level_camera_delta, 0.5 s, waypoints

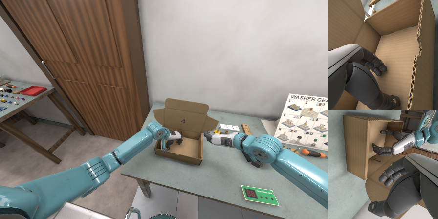R 262 482 341, 19 58 79, -98 19 10, 47, tips 14 16 124, 22 77 125, 4 79 125. L 59 616 359, 0 100 0, -87 0 -49, 56, tips 15 -10 124, 21 -81 125, 4 -81 125. Base. Head 13 42. Camera 633, 0 67 74, 100 0 0

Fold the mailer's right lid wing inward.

R519490532501486494527t501486500i500514500m500513500 L498510498500500500499t501499500i500499500m500499500 B500500500
